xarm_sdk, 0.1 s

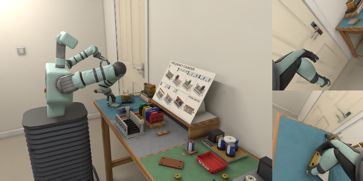R 393 8 14, 0 0 -100, 76 65 0, 57, tips 13 3 105, 17 73 105, 3 73 105. L 504 527 193, 0 0 -100, -99 16 0, 66, tips 13 0 105, 18 -79 105, 3 -79 105. Base. Camera -32 -1484 658, 38 87 -33, 91 -41 -2
right.set_servo_cartesian([392.8, 7.9, 13.7, -180.0, -0.1, 130.2])
right.set_gripper_position(598)
right.move_thumb(12.8, 3.5, 104.8)
right.move_index(17.3, 72.6, 105.3)
right.move_middle(3.4, 72.8, 105.5)
left.set_servo_cartesian([504.4, 526.8, 193.2, -179.9, -0.1, -99.4])
left.set_gripper_position(697)
left.move_thumb(12.6, -0.1, 104.7)
left.move_index(17.7, -78.8, 105.4)
left.move_middle(3.4, -78.9, 105.1)
base.move(0.0, 0.0, 0.0)

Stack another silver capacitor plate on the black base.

right.set_servo_cartesian([392.7, 7.9, 13.7, -180.0, -0.1, 130.2])
right.set_gripper_position(500)
right.move_thumb(12.8, 6.6, 104.8)
right.move_index(17.3, 67.8, 105.4)
right.move_middle(3.4, 68.6, 105.5)
left.set_servo_cartesian([504.4, 526.8, 193.1, -179.9, 0.0, -99.4])
left.set_gripper_position(701)
left.move_thumb(12.6, 0.2, 104.6)
left.move_index(17.7, -79.0, 105.4)
left.move_middle(3.3, -79.1, 105.1)
base.move(0.2, 0.0, 0.0)
